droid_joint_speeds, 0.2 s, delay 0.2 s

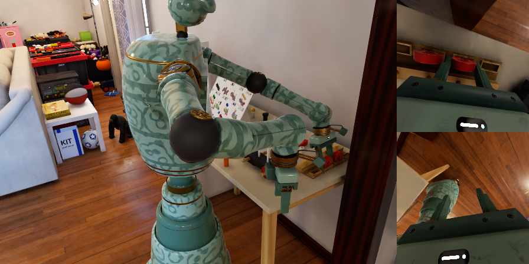R joints 111 85 -125 130 -127 87 -159, 320 -368 180, 0 1 -100, 0 -100 -1, 62. L joints 68 4 -84 36 95 -67 -5, 602 58 33, 15 -21 -97, -82 -57 0, 51. Torso joints 376. Base. Camera 145 -1036 711, -5 90 -43, 100 3 -6

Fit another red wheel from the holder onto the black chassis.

[0.00, 0.01, 0.00, 0.01, -0.01, 0.01, 0.01, 0.44, 0.16, 0.32, -0.01, 0.72, 0.00, -0.30, 0.53, 0.63, 0.000, 0.000, 0.000, 0.00]
